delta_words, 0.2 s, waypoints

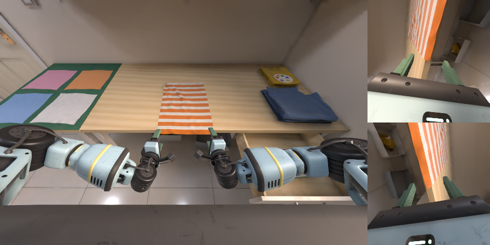R 127 503 312, -7 37 92, 1 -93 37, 70. L -116 503 302, 7 38 92, 0 93 -38, 72. Base. Head 0 52. Camera 1301, 0 78 62, 100 0 0

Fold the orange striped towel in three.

R down 5 away 20 tipaway 0 L down 5 away 20 tipaway 0
